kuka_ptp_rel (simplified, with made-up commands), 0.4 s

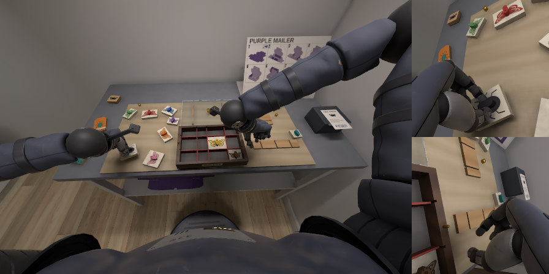R joints 117 24 -131 124 86 -93 135, 402 -209 82, -26 -23 -94, 66 -76 1, 11, tips 15 29 124, 15 65 126, 7 45 71, -10 42 63, -22 40 58. L joints 85 73 -102 140 39 -83 97, 419 290 58, 0 0 -100, -91 -41 0, 1, tips 15 -34 124, 16 -57 125, 7 -44 70, -10 -40 62, -21 -40 56. Torso joints 623. Base. Camera 123 -4 524, 58 -4 -81, -6 -100 0

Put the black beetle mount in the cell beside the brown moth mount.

R: PTP_REL {A1 2.41, A2 28.12, A3 -4.27, A4 13.76, A5 -33.91, A6 10.73, A7 -34.68}
R: GRIP(10.5)
R: SET_middle({middle_x -0.9, middle_y -1.1, middle_z 1.1})
R: SET_ring({ring_x 0.0, ring_y -0.5, ring_z 1.1})
R: SET_little({little_x 0.3, little_y -0.6, little_z 1.0})
L: PTP_REL {A1 4.19, A2 -6.13, A3 2.98, A4 1.94, A5 5.91, A6 2.68, A7 -9.94}
L: GRIP(0.0)
L: SET_middle({middle_x 0.0, middle_y -0.1, middle_z -3.4})
L: SET_ring({ring_x 0.1, ring_y 0.1, ring_z -2.7})
L: SET_little({little_x -0.7, little_y -0.5, little_z -2.3})
